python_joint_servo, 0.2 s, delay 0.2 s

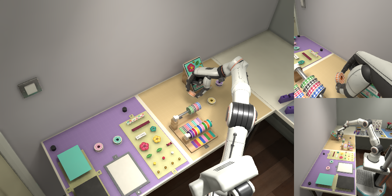R joints 39 35 76 26 87 -100, 655 -231 917, -4 38 -93, 91 40 13, 24, tips 21 35 176, 21 96 178, 9 64 89, -14 61 80, -31 60 72. Torso joints 384. Base. Camera -205 461 2147, 58 -27 -77, -43 -90 0
arm.servo_j([0.681, 0.604, 1.326, 0.453, 1.512, -1.737])
arm.gripper.move(0.024)
arm.move_thumb(0.021, 0.035, 0.176)
arm.move_index(0.021, 0.096, 0.178)
arm.move_middle(0.009, 0.064, 0.089)
arm.move_ring(-0.014, 0.061, 0.080)
arm.move_little(-0.031, 0.060, 0.072)
torso.move(0.384)
base.move(0.000, 0.000, 0.000)

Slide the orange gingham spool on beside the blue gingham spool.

arm.servo_j([0.801, 0.740, 1.205, 0.392, 1.810, -1.686])
arm.gripper.move(0.009)
arm.move_thumb(0.022, 0.044, 0.174)
arm.move_index(0.023, 0.087, 0.176)
arm.move_ring(-0.015, 0.061, 0.080)
arm.move_little(-0.031, 0.059, 0.072)
